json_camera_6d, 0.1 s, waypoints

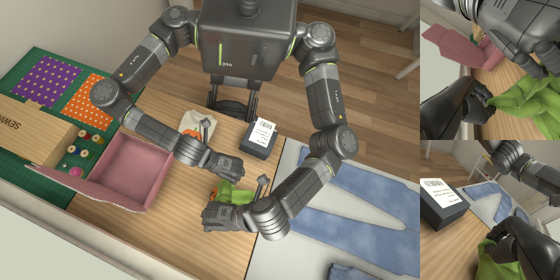R 79 106 669, 15 40 90, 97 13 -22, 0, tips 14 45 122, 22 56 126, 3 56 125, -13 48 122, -27 51 110. L 19 244 598, -9 58 81, 95 28 -10, 0, tips 16 -43 122, 21 -59 126, 4 -56 124, -13 -52 122, -27 -55 110. Base. Camera 779, -1 -37 -93
{"right": {"position": [0.079, 0.106, 0.669], "rotation": [0.207, -0.907, 0.367, 0.967, 0.132, -0.217], "gripper": 0.000, "thumb": [0.014, 0.045, 0.122], "index": [0.022, 0.056, 0.126], "middle": [0.003, 0.056, 0.125], "ring": [-0.013, 0.048, 0.122], "little": [-0.027, 0.051, 0.110]}, "left": {"position": [0.019, 0.244, 0.598], "rotation": [0.285, -0.764, 0.579, 0.954, 0.282, -0.097], "gripper": 0.000, "thumb": [0.016, -0.043, 0.122], "index": [0.021, -0.059, 0.126], "middle": [0.004, -0.056, 0.124], "ring": [-0.013, -0.052, 0.122], "little": [-0.027, -0.055, 0.110]}, "base": [0.000, 0.000, 0.000]}

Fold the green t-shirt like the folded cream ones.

{"right": {"position": [0.064, 0.099, 0.668], "rotation": [0.186, -0.913, 0.364, 0.976, 0.128, -0.178], "gripper": 0.000, "thumb": [0.020, 0.073, 0.107], "index": [0.020, 0.034, 0.116], "middle": [0.004, 0.045, 0.120], "ring": [-0.013, 0.049, 0.122], "little": [-0.027, 0.051, 0.110]}, "left": {"position": [0.003, 0.236, 0.597], "rotation": [0.286, -0.764, 0.579, 0.953, 0.287, -0.092], "gripper": 0.000, "thumb": [0.016, -0.052, 0.118], "index": [0.020, -0.048, 0.122], "middle": [0.005, -0.054, 0.123], "ring": [-0.013, -0.052, 0.122], "little": [-0.027, -0.055, 0.110]}, "base": [0.000, 0.000, 0.000]}
